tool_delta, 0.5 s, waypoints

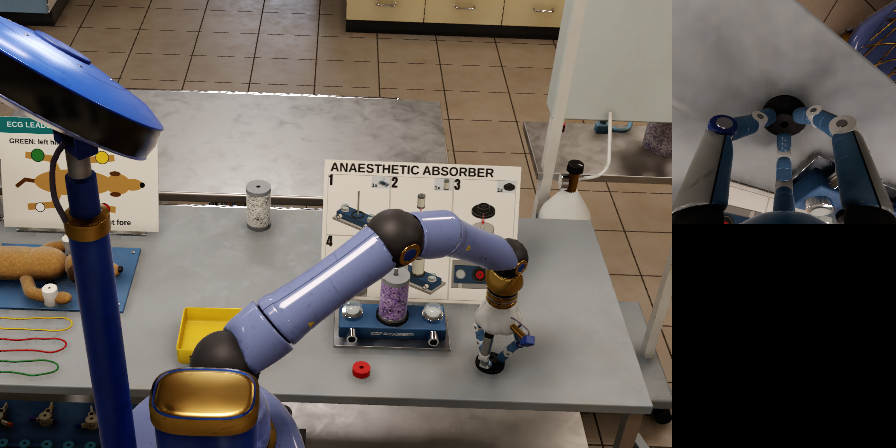R 359 1369 1442, 0 100 0, -100 0 0, 23, tips 0 -19 145, 18 10 145, -17 10 145. Base. Camera 1391, 2 59 81, 100 -3 0

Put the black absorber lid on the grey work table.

R500501503500500500506t500496500i503501500m496501500 B500500500
